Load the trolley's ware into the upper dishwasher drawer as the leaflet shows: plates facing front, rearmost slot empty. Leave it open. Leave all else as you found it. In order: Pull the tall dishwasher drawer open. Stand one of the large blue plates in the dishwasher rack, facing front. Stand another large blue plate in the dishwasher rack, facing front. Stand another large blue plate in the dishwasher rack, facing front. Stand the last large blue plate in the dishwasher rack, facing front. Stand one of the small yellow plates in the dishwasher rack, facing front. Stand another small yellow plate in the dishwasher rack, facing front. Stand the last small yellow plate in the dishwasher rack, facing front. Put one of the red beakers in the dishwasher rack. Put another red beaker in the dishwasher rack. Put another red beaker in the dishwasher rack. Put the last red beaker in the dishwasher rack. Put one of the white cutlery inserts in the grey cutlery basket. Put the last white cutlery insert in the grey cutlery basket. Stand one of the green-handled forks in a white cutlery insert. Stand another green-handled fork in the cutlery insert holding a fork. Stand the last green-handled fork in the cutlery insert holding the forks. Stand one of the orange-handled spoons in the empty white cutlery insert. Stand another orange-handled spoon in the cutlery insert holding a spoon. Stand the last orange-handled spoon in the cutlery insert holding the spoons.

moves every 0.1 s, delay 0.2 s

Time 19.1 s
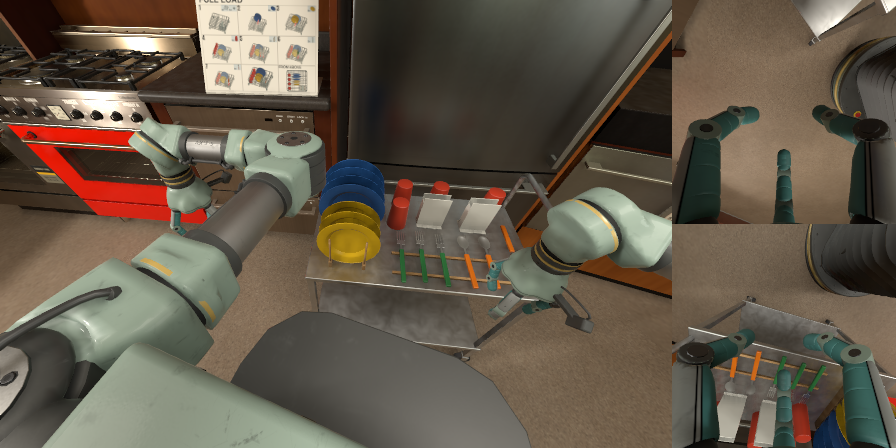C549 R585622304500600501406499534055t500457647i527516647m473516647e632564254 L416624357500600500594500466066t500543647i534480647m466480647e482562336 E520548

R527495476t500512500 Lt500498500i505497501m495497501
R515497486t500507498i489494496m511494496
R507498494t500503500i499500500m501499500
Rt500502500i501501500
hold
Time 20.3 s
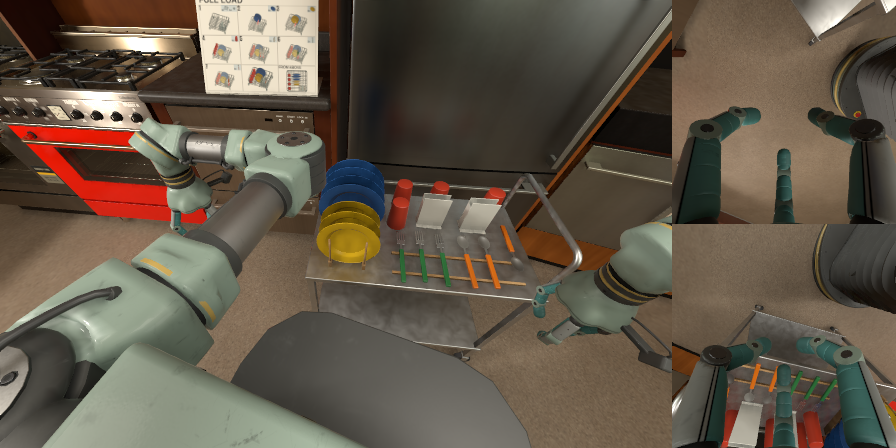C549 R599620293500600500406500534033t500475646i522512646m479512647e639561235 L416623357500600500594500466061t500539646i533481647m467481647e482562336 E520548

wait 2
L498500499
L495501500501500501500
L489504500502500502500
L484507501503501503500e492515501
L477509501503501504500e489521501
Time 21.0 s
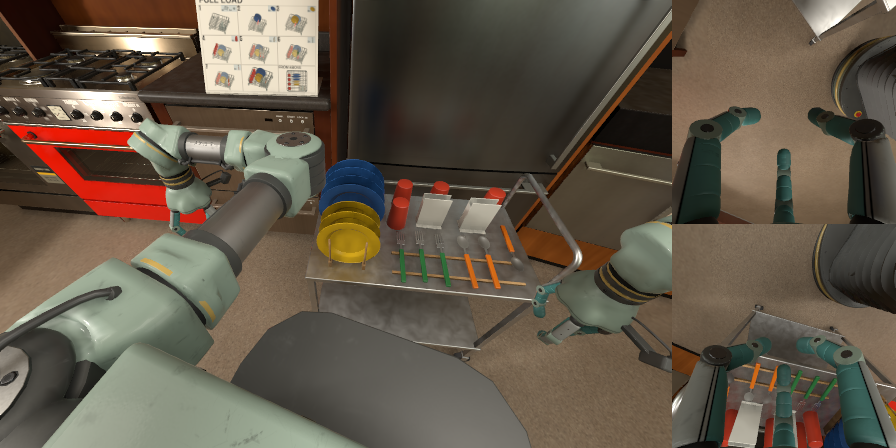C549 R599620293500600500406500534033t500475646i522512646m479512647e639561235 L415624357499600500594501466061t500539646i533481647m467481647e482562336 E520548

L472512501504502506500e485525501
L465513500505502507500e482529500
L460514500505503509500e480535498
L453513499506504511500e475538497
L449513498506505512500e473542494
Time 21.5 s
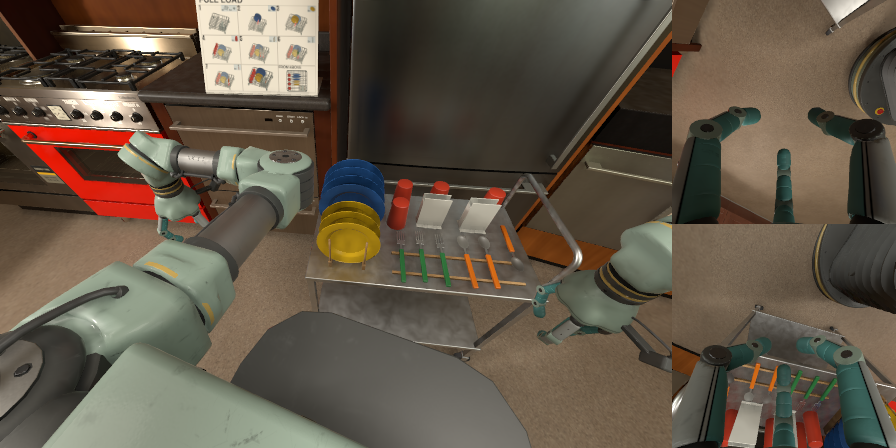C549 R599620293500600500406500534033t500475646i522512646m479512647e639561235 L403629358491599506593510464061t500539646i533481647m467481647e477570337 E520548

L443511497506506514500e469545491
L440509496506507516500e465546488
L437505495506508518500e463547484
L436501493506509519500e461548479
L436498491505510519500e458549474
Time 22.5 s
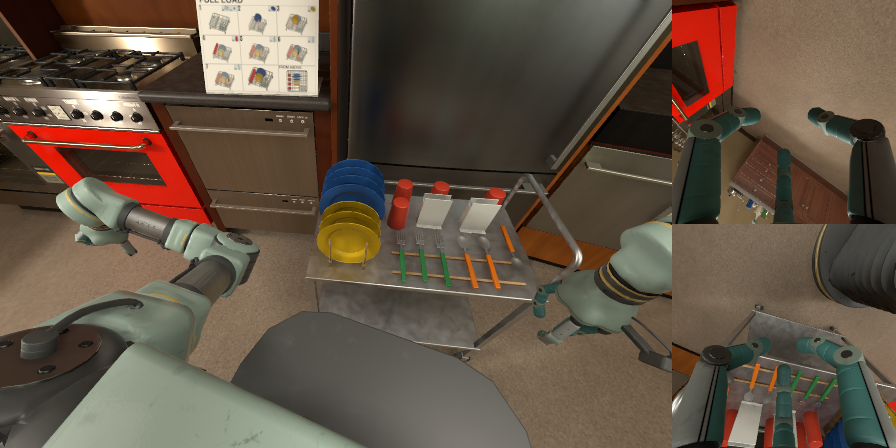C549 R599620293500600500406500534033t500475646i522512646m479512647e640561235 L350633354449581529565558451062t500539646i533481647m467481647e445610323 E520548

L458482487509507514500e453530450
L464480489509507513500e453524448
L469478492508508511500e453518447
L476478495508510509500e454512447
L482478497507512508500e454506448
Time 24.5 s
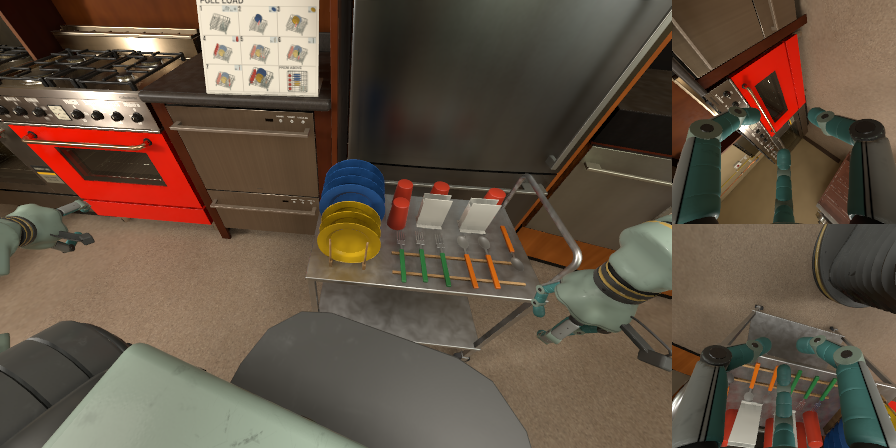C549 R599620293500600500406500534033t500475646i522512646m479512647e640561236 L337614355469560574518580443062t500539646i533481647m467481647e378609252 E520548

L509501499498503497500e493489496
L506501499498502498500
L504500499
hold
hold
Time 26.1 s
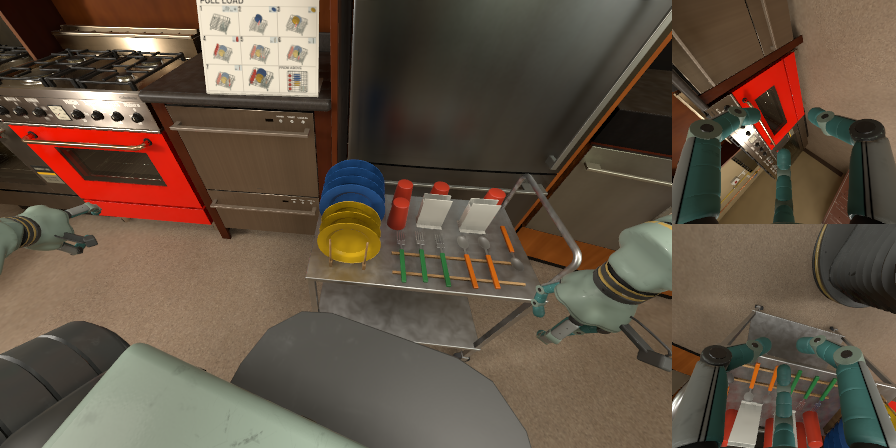C549 R599620293500600500406500534033t500475646i522512646m479512647e640561236 L342616354477564573519577438062t500539646i533481647m467481647e374604249 E520548

R501470499e500473501 L501469499e498472501
R501469499e500472501 L501467499e498471501
R501471499e500473501 L500469499e499473501
R500473498e500474501 L500472498e500474501
R500474499e500475501 L500475498e501475500
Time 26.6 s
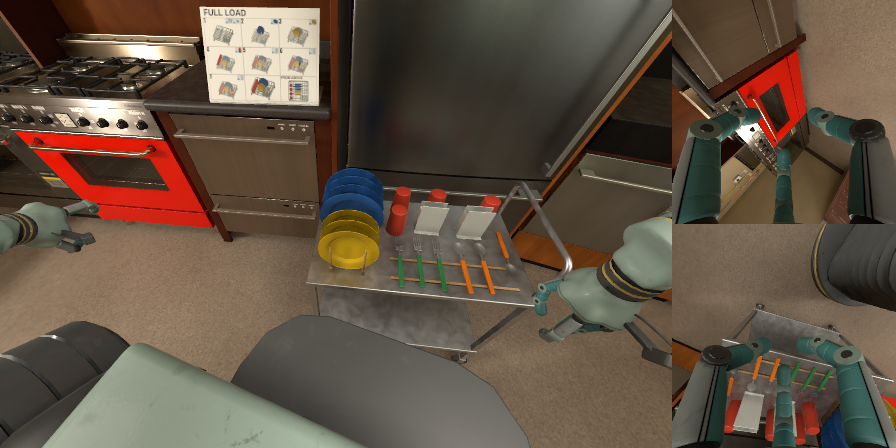C549 R599618293500600500406500534033t500475646i522512646m479512647e640561236 L342614355477564573519577439062t500539646i533481647m467481647e373604249 E520548

R500474499e500475501 L500474498e500474500
R500476499e500476501 L500475499e501475501
R500481499e499479501 L500480499e502479501
L500489499
hold
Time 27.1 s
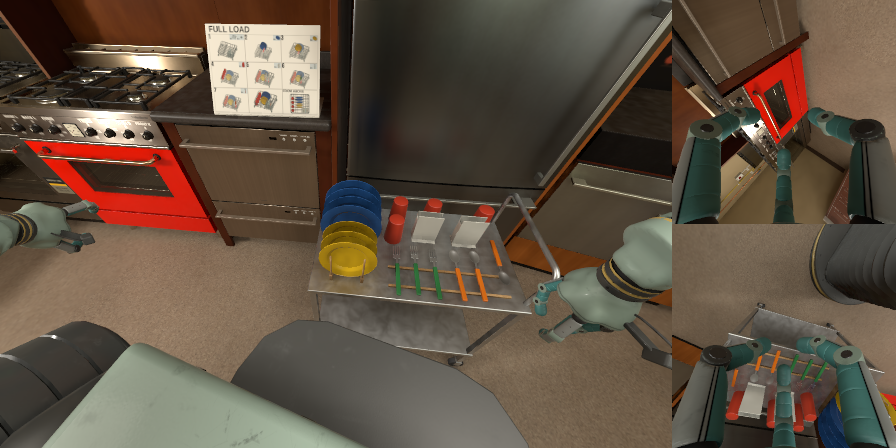C549 R599619293500600500406500534033t500475646i522512646m479512647e640562236 L342614354477564573519577438062t500539646i533481647m467481647e373604248 E520548

L501499499
R501498499
hold
hold
hold
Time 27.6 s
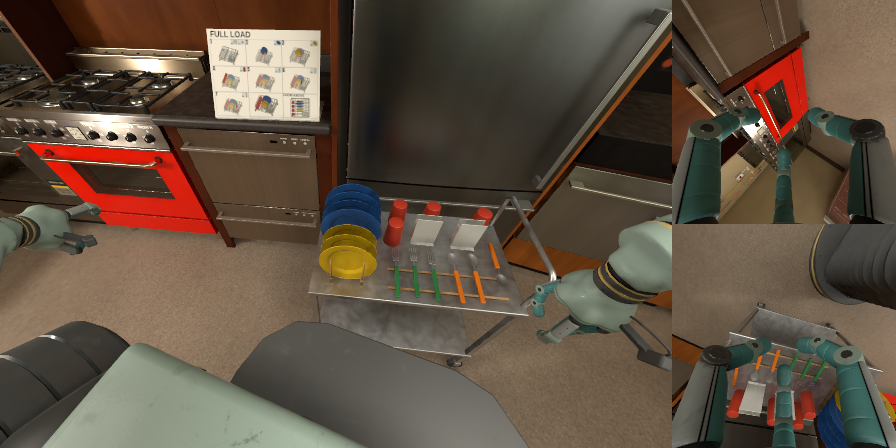C549 R599620293500600500406500534033t500475646i522512646m479512647e640561236 L342616354477564573519577438062t500539646i533481647m467481647e374603248 E520548

B501505496
B503515488
B505527479
L496502502500500499500 B507538471
B509547465
B512555458
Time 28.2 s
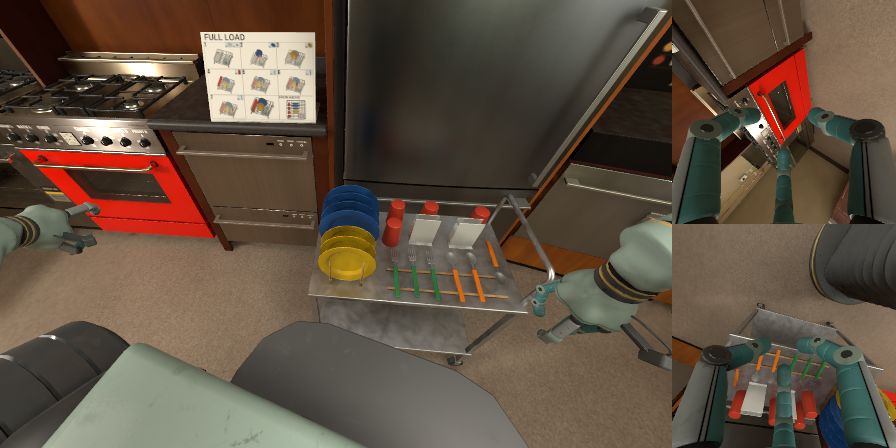C548 R598620294499600501406499534033t500475646i522512646m479512647e638561237 L341615355477564573518577439062t500539646i533481647m467481647e371603249 E520548

B513561453
B514565450
B515566449
B515566449
B514565450
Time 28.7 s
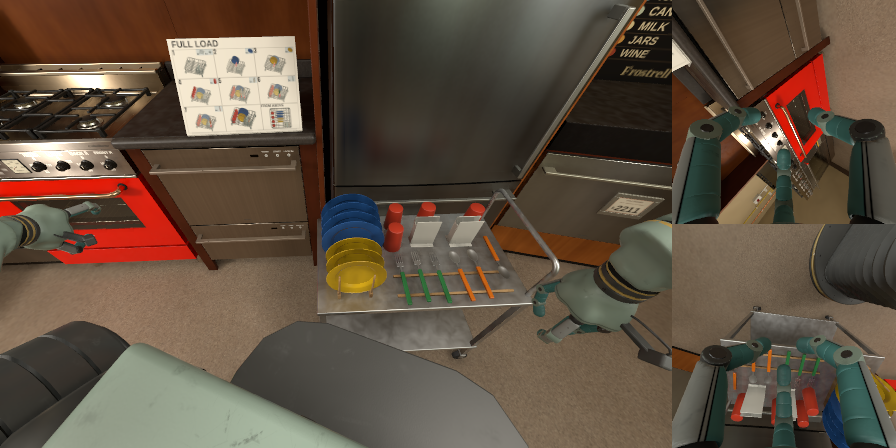C548 R599620294500600500406500534033t500475646i522512646m479512647e640561236 L342616355477564573519577439062t500539646i533481647m467481647e373603249 E520548

B513561453
B512555457
B510547463
B508538471
B505527479
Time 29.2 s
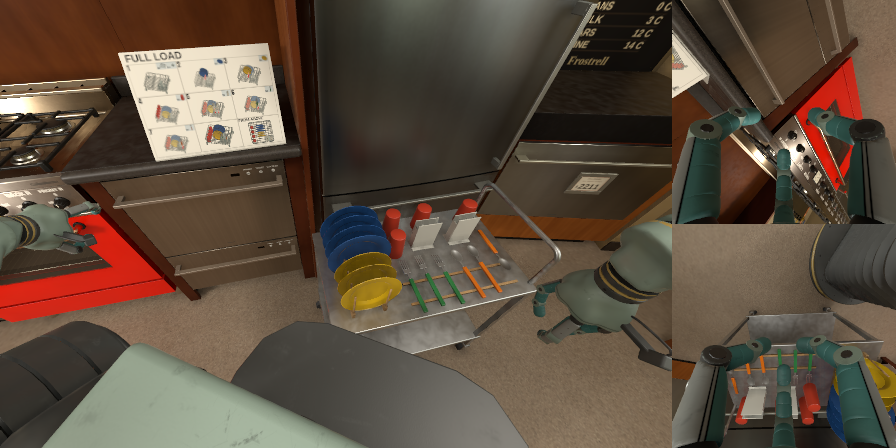C549 R600620293500600500406500534033t500475646i522512646m479512647e641561235 L342616354477564573519576438062t500539646i533481647m467481647e375603248 E520548

B503516487
hold
hold
hold
hold
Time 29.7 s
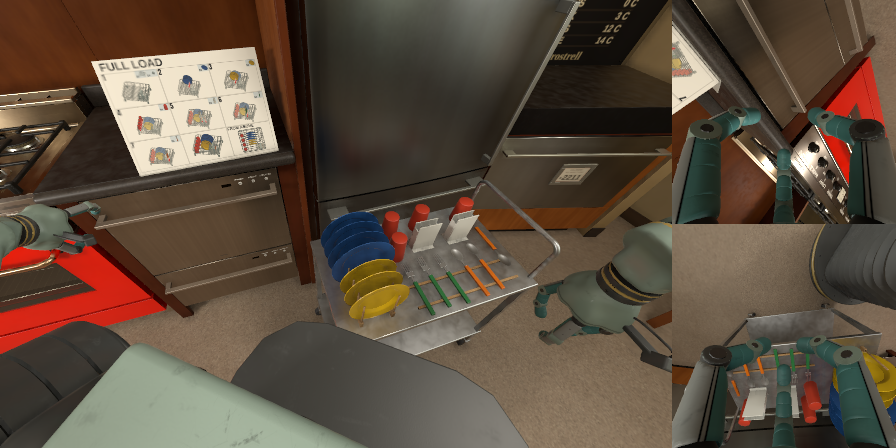C549 R600620293500600500406500534033t500475646i522512646m479512647e641561234 L343616354477564573519576439062t500539646i533481647m467481647e375603247 E520548

hold
L495511511
R500499499 L493520522
L490531534
L489535539
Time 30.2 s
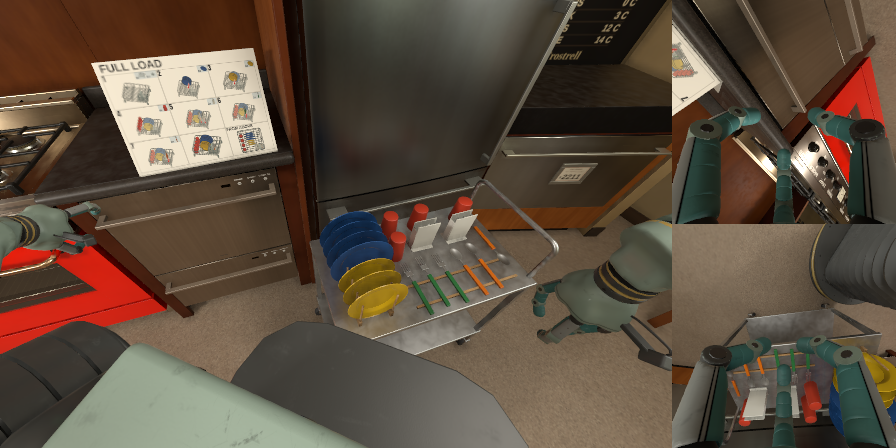C549 R599620293500600500406500534033t500475646i522512646m479512647e640561236 L342616355477564573519577439062t500539646i533481647m467481647e373603249 E520548

L488538541
L488538541
L490532534
L492524526
L496512514
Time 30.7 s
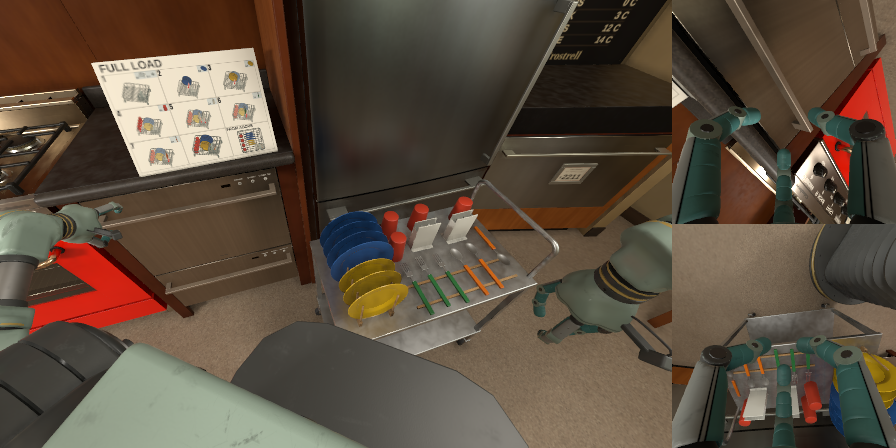C549 R599620293500600500406500534033t500475646i522512646m479512647e640561236 L336633372478564573519576438062t500539646i533481647m467481647e376605265 E520548

L498504506
hold
hold
hold
hold
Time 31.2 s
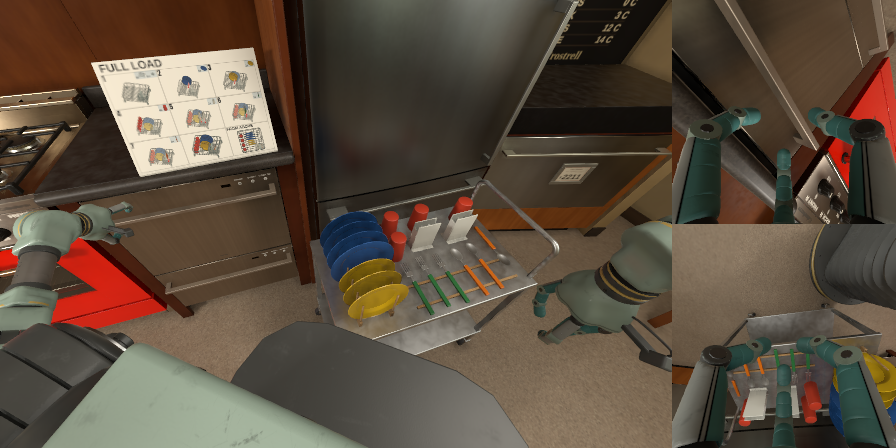C549 R599620293500600500406500534033t500475646i522512646m479512647e640561235 L334640380477564573519577439062t500539646i533481647m467481647e377605273 E520548

L499505506
L497511512
L495515518
L494516519
L494516519
L495516518
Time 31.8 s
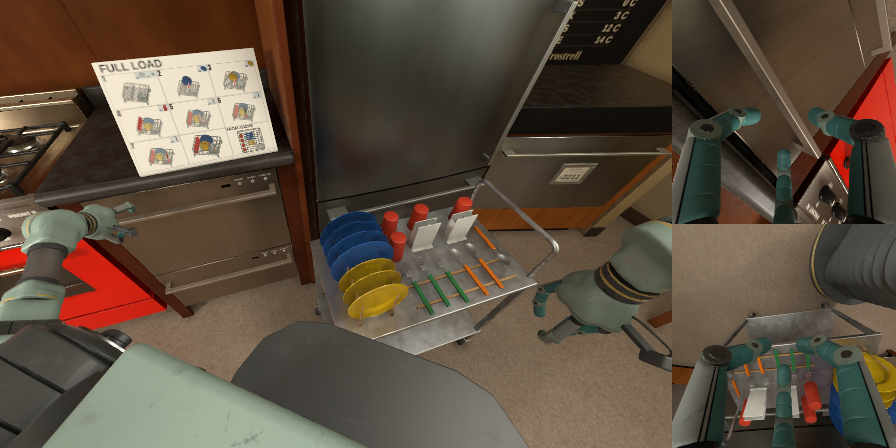C549 R599620293500600500406500534033t500475646i522512646m479512647e640561236 L333643384477564573519577439062t500539646i533481647m467481647e379604278 E520548

L495514516
L496512514500499500500
L498507509
hold
hold
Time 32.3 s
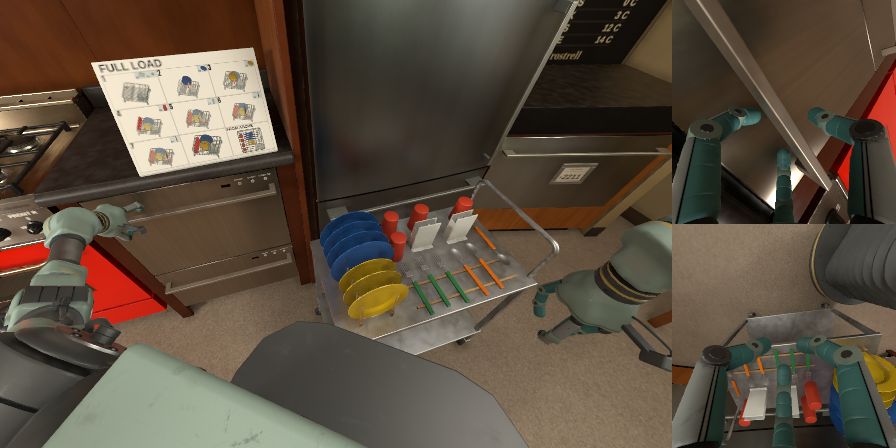C549 R599620293500600500406500534033t500475646i522512646m479512647e640561235 L330651392477564573519577439062t500539646i533481647m467481647e383602291 E520548

Lt500496500i497500501m503500501
Lt500488500i490504501m510504501
Lt500488500m510504500
Lt500488500i489505500m511505500
Lt500488500i489505500m511505500
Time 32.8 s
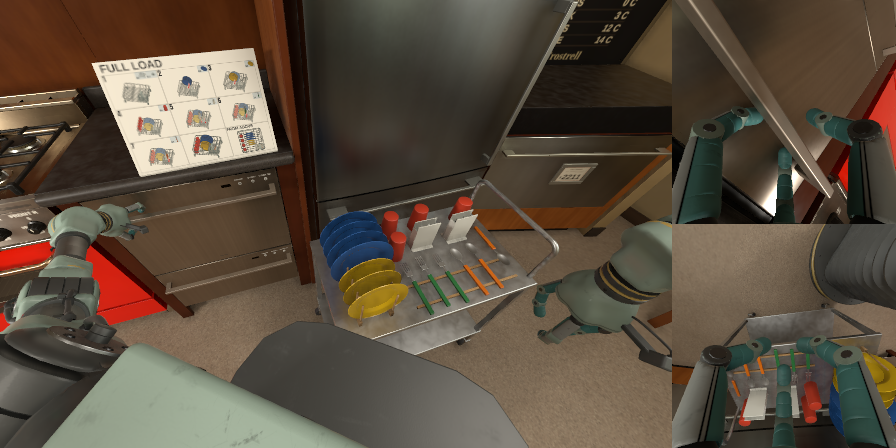C549 R599620293500600500406500534033t500475646i522512646m479512647e640561236 L330652393477564573520577439053t500535647i530484646m470484647e384601294 E520548

Lt500489500i489505500m511506500
Lt500493497i490505496m509505496
Lt500498500i497502500m503502500
Lt500495498i493504497m507504497
L500498499t500485494i483510490m518510490
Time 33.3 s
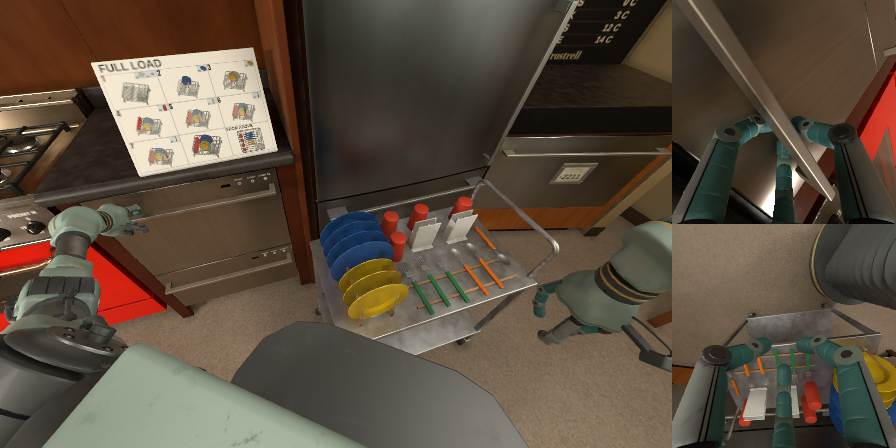C549 R599620293500600500406500534033t500475646i522512646m479512647e640561235 L330652393477564573520576439017t500517646i514492646m486492646e384601294 E520548

Lt500499500i498501499m502501499
Lt500493497i490506495m510505495
Lt500507503i503498504m497497504
L501499498t500506503i502498504m498498504
L501500497i501499503m499499503
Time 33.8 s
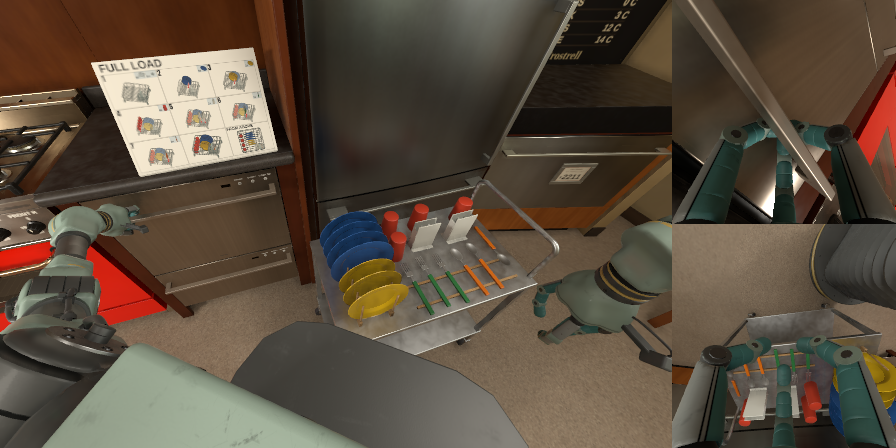C549 R599620293500600500406500534033t500475646i522512646m479512647e640561235 L330652393477564573520576439001t500510644i507497643m493497643e384601294 E520548

Li498501501m502501501
Li496502500m504502500
L501498499i496502500m504502500
Lt500496499i496502498m503502498
Lt500487494i485508490m515508490
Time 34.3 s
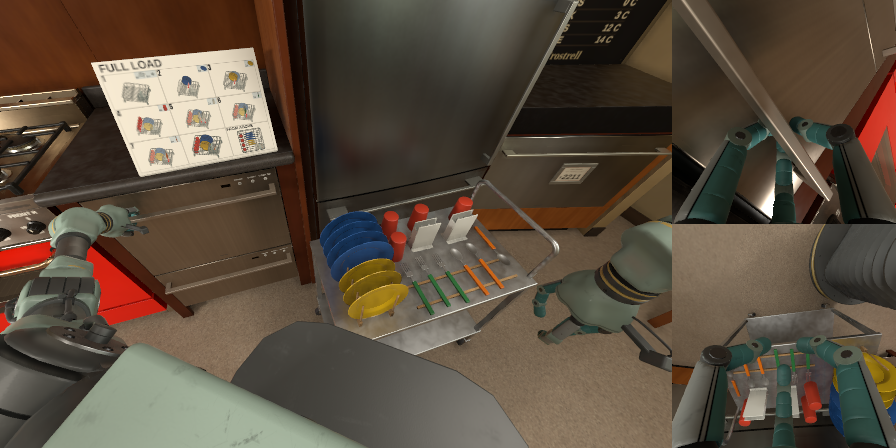C549 R599620293500600500406500534033t500475646i522512646m479512647e640561235 L330653393477564573520576439006t500516647i507496647m493496647e384601293 E520548

Lt500495500i497501499m503501499
Lt500498502m503500501
L501498498t500498502
Lt500495500
Lt500494500
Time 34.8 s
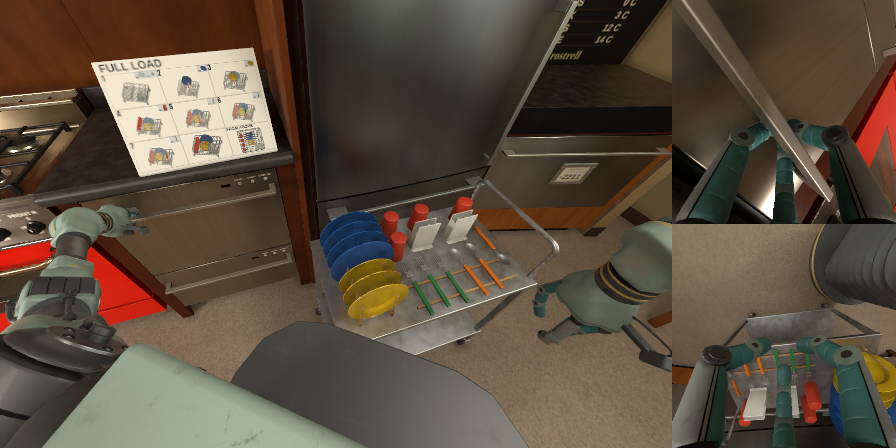C549 R599620293500600500406500534033t500475646i522512646m479512647e640561235 L330653393477564573520576439001t500511646i506497647m493497647e384601294 E520548

Lt500495497i492504496m508504495
Lt500495497m508504495
Lt500492495i487507493m512507492
Lt500480488i474515480m525515480
L503498494t500471480i465520466m535520466
L505498485499500500500t500471479i464521464m537521464
L509498474498500499500
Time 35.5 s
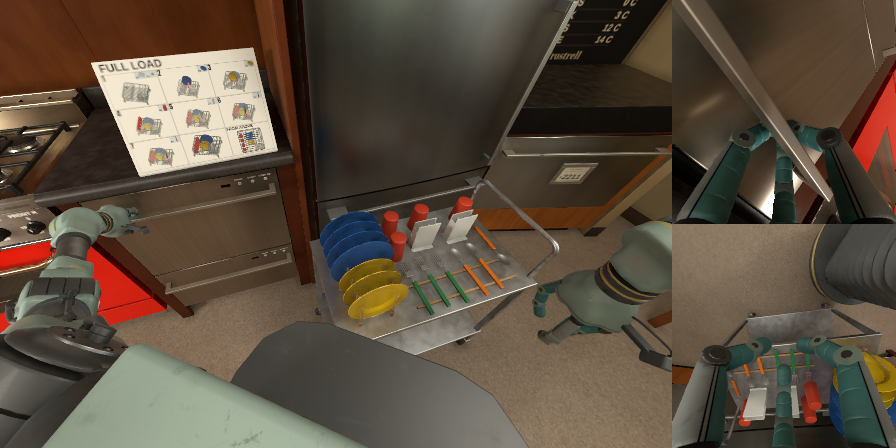C549 R599620293500600500406500534033t500475646i522512646m479512647e640561235 L330653393477564573520576439000t500507647i505497647m494497647e384601293 E520548

L512499461496500498500t500473480i464521465
L517499447494500498500
L521499435492501498500e488515437
L522499432491501498500
L521499434491500497500
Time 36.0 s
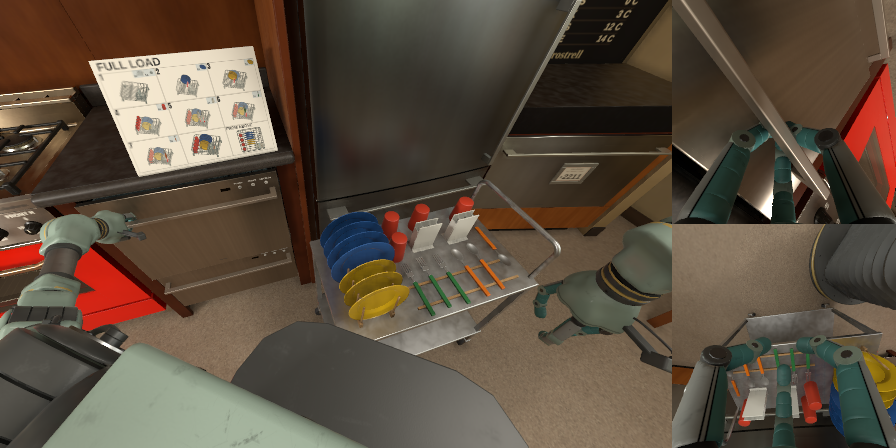C549 R600620292500600500406500534033t500475646i522512646m479512647e641561233 L334653382478567570521574436000t500505646i505496647m495495647e381605277 E520548

L520499437490500497500
L519499439490500497500
L519499438490500497500
L520499437491500497500
L521498435491500497500
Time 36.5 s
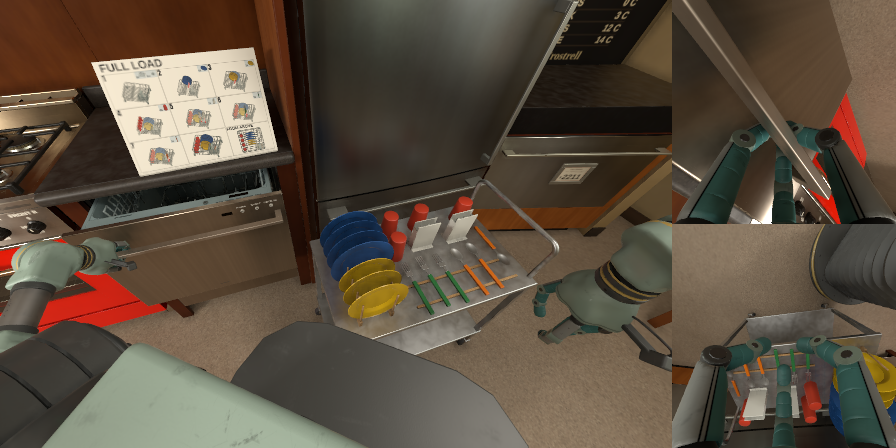C549 R599620293500600500406500534033t500475646i522512646m479512647e640561235 L343653355481577561523564426000t500505646i505496647m495496647e377608252 E520548

L521498435491500497500e503491451
L520498436490500496500e504489453
L520498437490500496500
L520498438490500497500e511491457
L520498438491501497500e518498458
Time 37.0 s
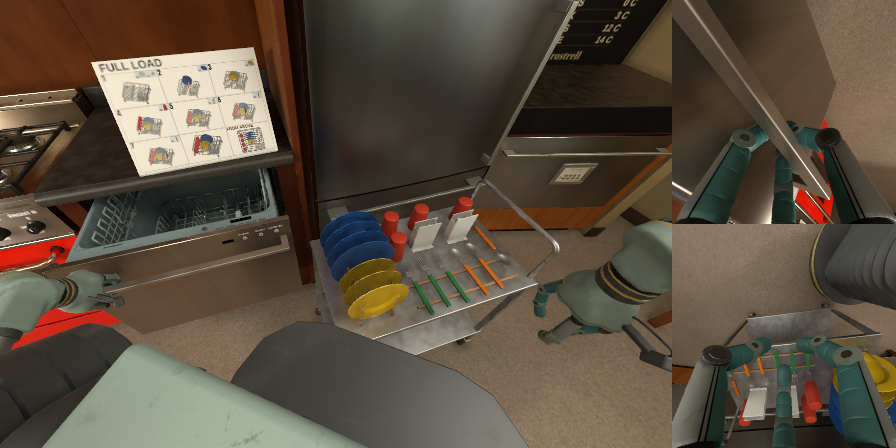C549 R599620293500600500406500534033t500475646i522512646m479512647e640561235 L352654327484585550526552419000t500506646i505497647m495496647e378605229 E520548

L520497437491500497500e526506460
L520497437491500496500e529508462
L521497436490500497500e531506464
L521497437490500497500e532505465
L519497442491500497500e531504470
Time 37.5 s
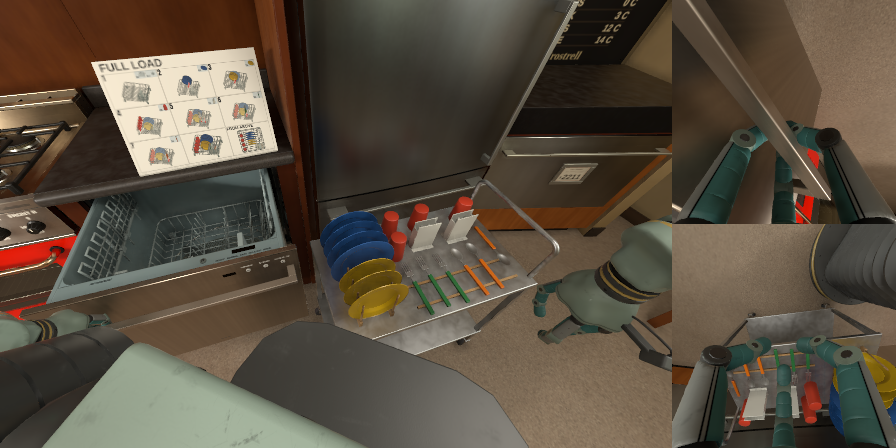C549 R599620293500600500406500534033t500475646i522512646m479512647e640561235 L360655300488592537528539412000t500506646i505497647m495497647e388606210 E520548

L516497450493500497500e528505476
L513496461494501498500e521500480
L510496470495500498500e515498485
L508496475496500499500e514500489
L508496478496500499500e513502491
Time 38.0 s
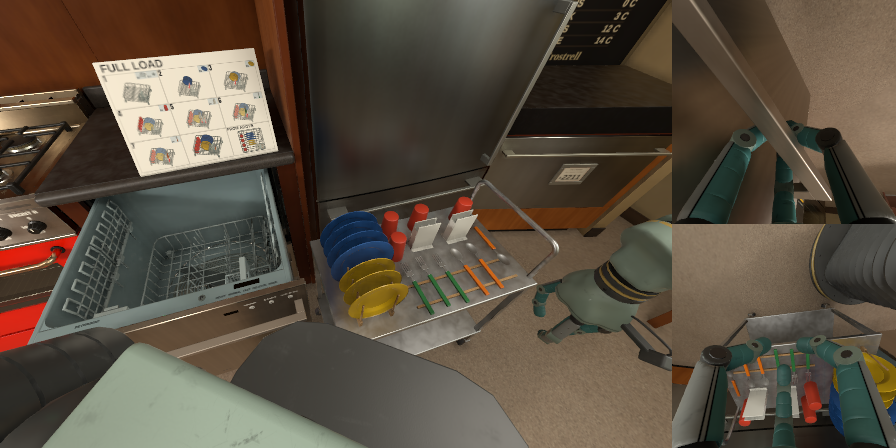C548 R599620294500600500406500534033t500475646i522512646m479512647e640561236 L368656276492596526529528408000t500506646i505497647m495497647e402609198 E520548

L507496481
L505496487498500499500
hold
hold
hold
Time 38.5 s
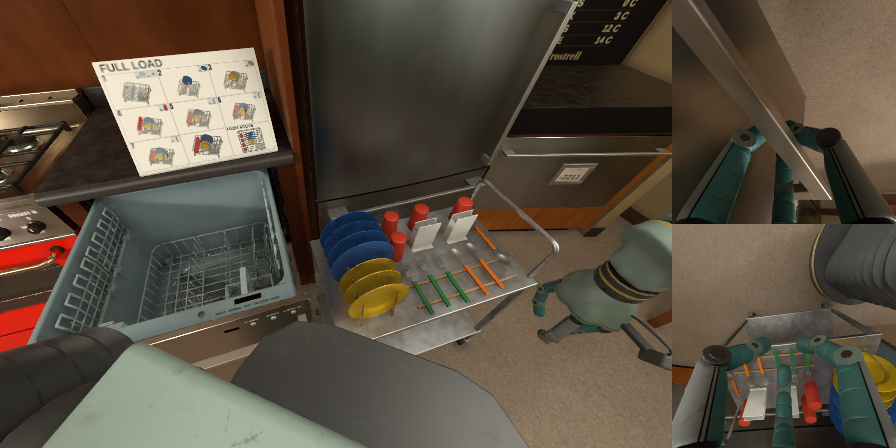C548 R599620294500600500406500534033t500475646i522512646m479512647e640561236 L371656267493597522529523407000t500506646i505497647m495497647e408610194 E520548

hold
L500499499500500500500
hold
hold
hold
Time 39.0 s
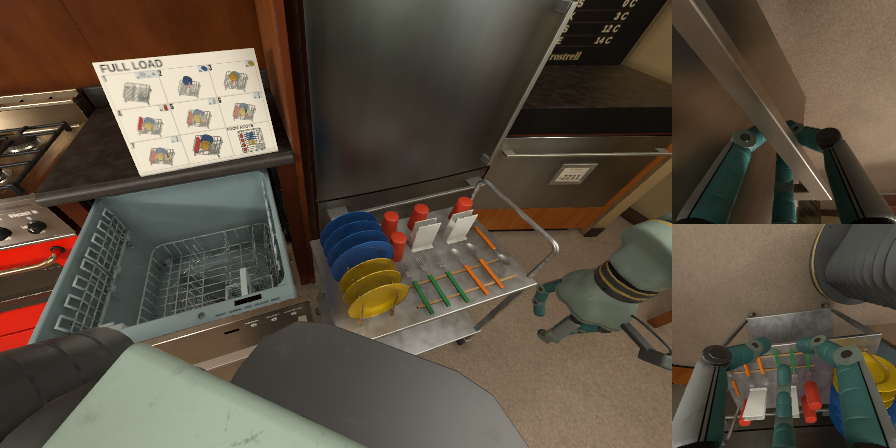C548 R599620294500600500406500534033t500475646i522512646m479512647e640561236 L371656267493597522529523407000t500506646i505497647m495497647e409610194 E520548

L500499499500500500500
hold
Lt500473480i465521465
Lt500474480m535521465
Li466521465
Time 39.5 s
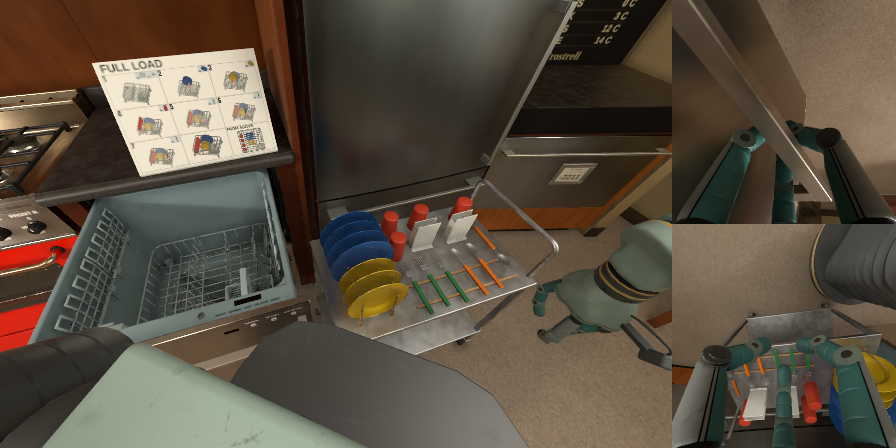C548 R599620294500600500406500534033t500475646i522512646m479512647e640561236 L370656267493597522529523407000t500506646i505497647m495497647e409610194 E520548

Lt500479483i471518470m529519470
Lt500498493i491506488m509507488
Lt500519499i518491498m482491498
Lt500525501i528485501m472485501
Lt500526503i528484503m471484503
Lt500514502i516491502m484491502
Lt500505501i504497501m495497501
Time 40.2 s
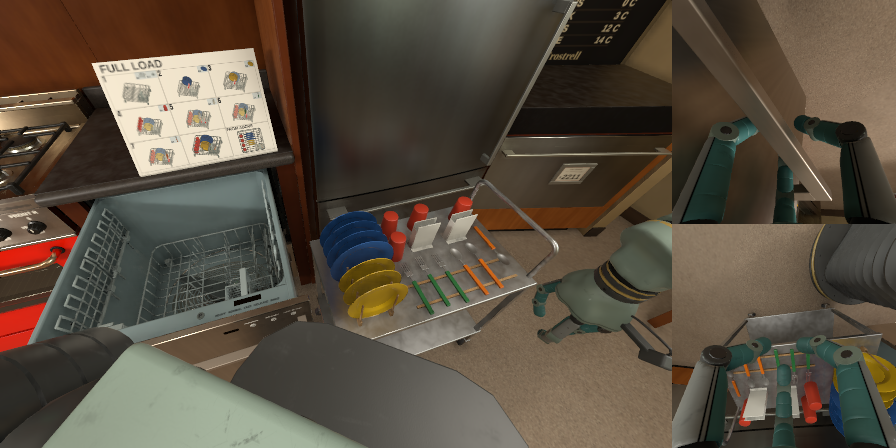C548 R599620294500600500406500534033t500475646i522512646m479512647e640561236 L370656267493597522529523407035t500527645i523489646m478489646e408610194 E520548

Lm501500500
Lt500499500i498500500m502500500
hold
Li498500500m502500500
Lt500499500
Li499500500
Lt500499500
L500492498t500499500i499500500m501500500
L501478495499500500500e493490495
L501464493500500500500e492488495
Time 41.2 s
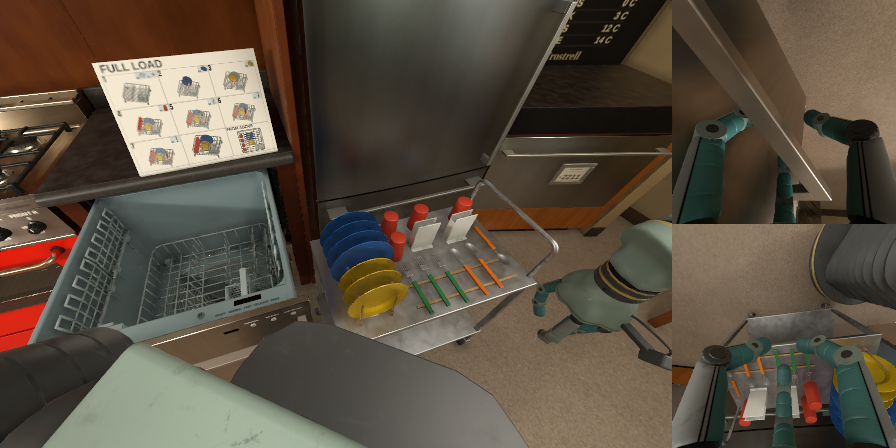C548 R599620294500600500406500534033t500475646i522512646m479512647e640561236 L370656267493597522529523407052t500534646i530484647m470484647e408610194 E520548

L500457494501500500500e493491497
L498452496504500501500e492491499
L495447501506500502500e487489499
L492446511509500503500t500496500i495502500m505502500e482488504
L490451524510500503500e475489511
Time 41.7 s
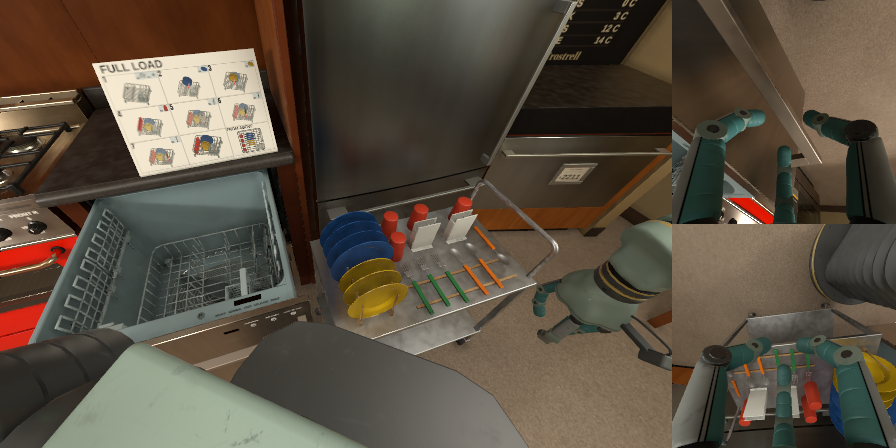C548 R599620294500600500406500534033t500475646i522512646m479512647e640561236 L370642265493597523529524408050t500533646i529484647m471484647e405606192 E520548

L490464538511500503500t500496500i495503500m505502500e472496521
L490479550511500503500t500496500i497502500m503502500e473508533
L490491557511500503500t500494499i491505497m509505497e477518542
L490496560511500503500t500498500i499501500m501501500e481523548
L492498560510500503500t500494498i492505497m508505497e484524550
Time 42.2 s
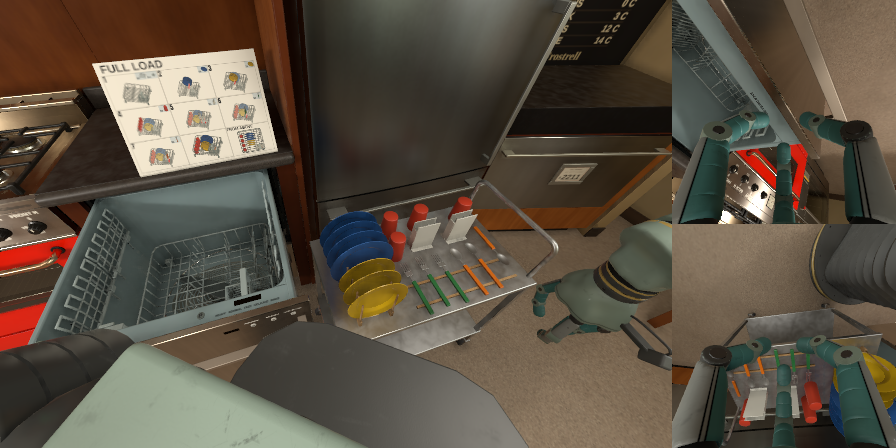C548 R599620294500600500406500534033t500475646i522512646m479512647e640561237 L367623277488592537528539412040t500528646i524486647m476486647e395602198 E520548

L495498560509500503500t500501501i503498501m497499501e487522552
L501497559507500503500i503498501e487518552
L508497558505500502500e487511551
L518498556e484504548
L527498554501500500500e480494546
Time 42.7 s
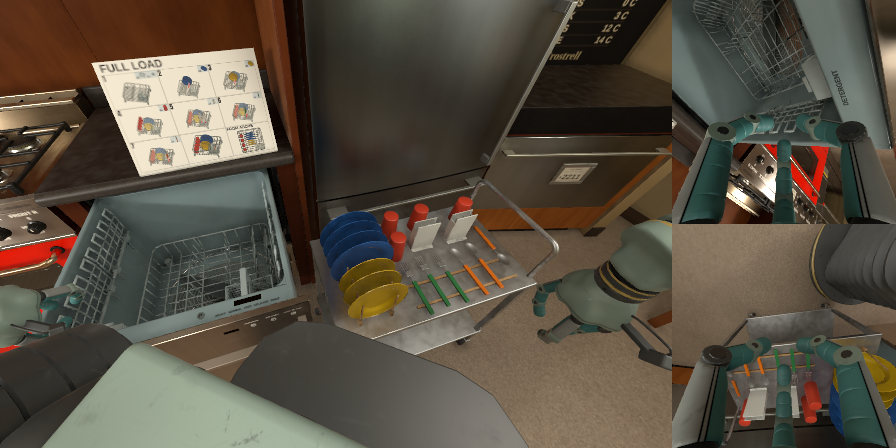C548 R599620294500600500406500534033t500475646i522512646m479512647e640561236 L364622305484585550526552419032t500525646i520488646m480488646e387612220 E520548

L533498551498500499500e476487546
L537497548497500499500e475481549
L538497547496500499500e476476553
L539498547496500498500e479473556
L540498547496500498500e481470559
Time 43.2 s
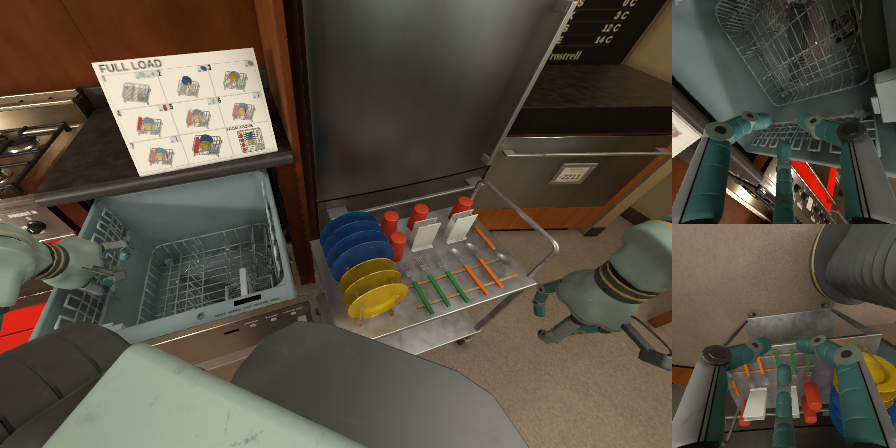C548 R599620293500600500406500534033t500475646i522512646m479512647e640561236 L375621329484585550526552419035t500526647i522487646m478487646e378609242 E520548

L540498547496500498500e485467562
L540498547496501498500e489464563
L539497547496501498500e494460564
L536497542497500498500e499462558
L529497534498500499500e503470547
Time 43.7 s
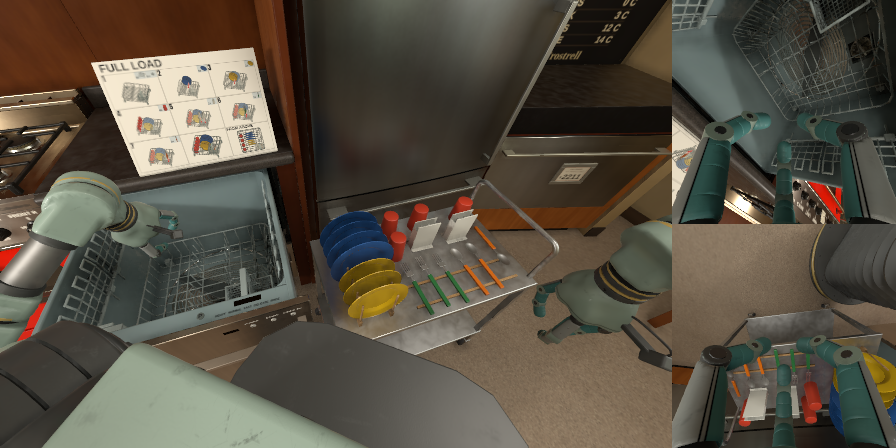C549 R599620293500600500406500534033t500475646i522512646m479512647e640561236 L393621351486589544527546415035t500526647i522487647m478487646e370595268 E520548

L519498522499500499500
L510498510
L504498502
L501498499500501499500
hold
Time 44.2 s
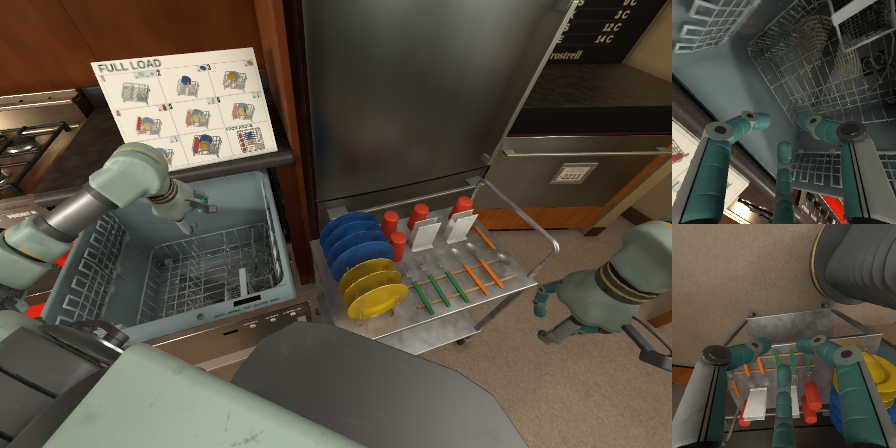C549 R599620293500600500406500534033t500475646i522512646m479512647e640561235 L404621365486591540528542414035t500526647i522487647m478487646e370583286 E520548

L500499499
hold
B497503497
B489510487
B478522473
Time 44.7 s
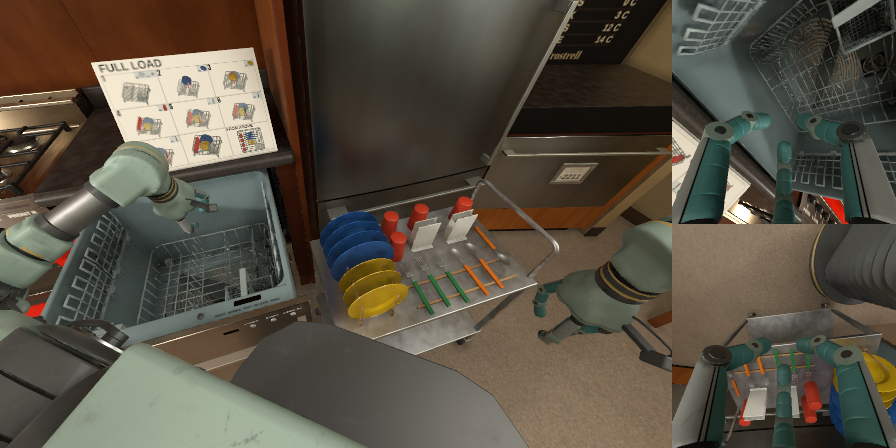C549 R599620293500600500406500534033t500475646i522512646m479512647e640561235 L405621365488591540527542413035t500526647i522487647m478487646e371583287 E520548

B468533461
B462541453
B459543450
B461542451
B466536458
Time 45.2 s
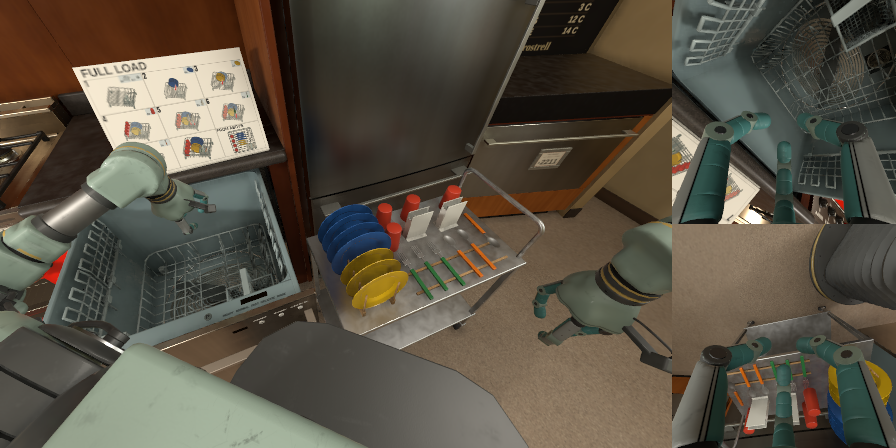C549 R598620292500600500406499534033t500475646i522512646m479512647e638561235 L404620364487591540527542414035t500526647i522487647m478487646e369583286 E520548

B475526468
B486514482
hold
hold
hold
